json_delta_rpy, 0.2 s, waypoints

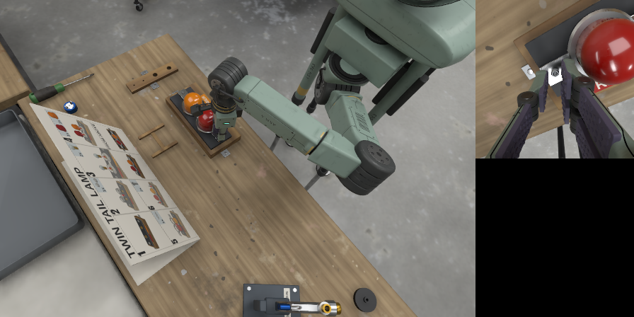R 579 -141 935, 0 0 -100, -57 -82 0, 14. Camera 917 151 1714, -37 -23 -90, -71 69 11

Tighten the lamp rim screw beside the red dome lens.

{"arm": {"position": {"x": -0.9, "y": -4.8, "z": -0.2}, "rotation": {"roll": -0.1, "pitch": 0.1, "yaw": 46.1}}}
